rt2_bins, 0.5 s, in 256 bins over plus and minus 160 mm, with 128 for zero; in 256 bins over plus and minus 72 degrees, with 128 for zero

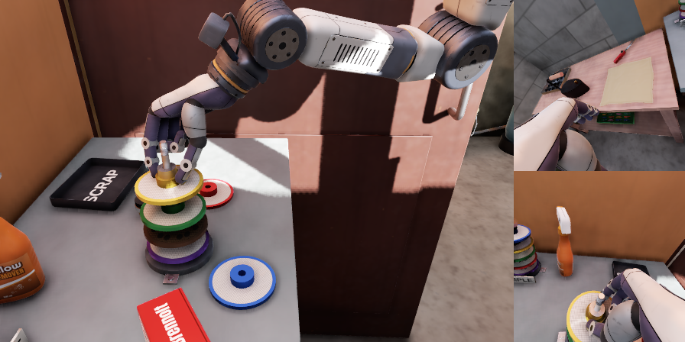R 530 -378 142, 36 23 -90, 55 -83 0, 12, tips 16 29 124, 15 69 125, 6 43 69, -10 40 61, -21 39 56. L 466 208 216, 0 0 -100, -100 0 0, 96, tips 15 12 123, 21 -106 124, 4 -106 125, -13 -107 122, -28 -104 102. Base. Camera 663 61 410, -45 -73 -52, -85 53 -1

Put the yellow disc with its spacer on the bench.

0 125 128 193 128 128 128 255 125 115 136 125 141 136 128 128 124 128 129 125 128 128 126 128 128 128 128 128 128 0 128 128 128 128 128 128 128 128 128 128 128 128 128 128 128 128 128 128
